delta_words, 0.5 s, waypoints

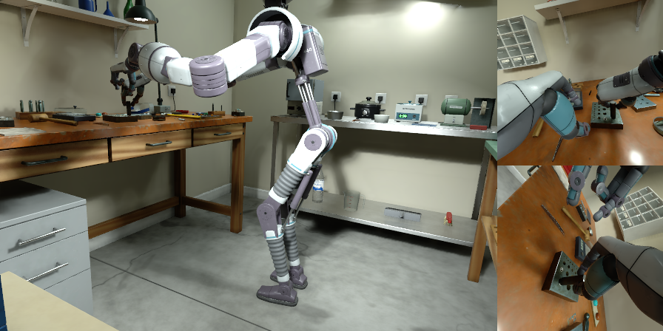R -610 73 1761, -39 85 36, -77 -8 -64, 9, tips 21 37 153, 24 76 155, 9 56 78. L -581 4 1617, -17 84 51, 91 34 -25, 31, tips 22 -23 153, 22 -94 155, 9 -54 92. Base. Camera 1069, 1 21 98, 100 -4 0

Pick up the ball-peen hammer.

R up 1 near 1 open 12t500492500i499510500m500498511 L down 1 open 1t499501500i500500500m500500500 B500500500
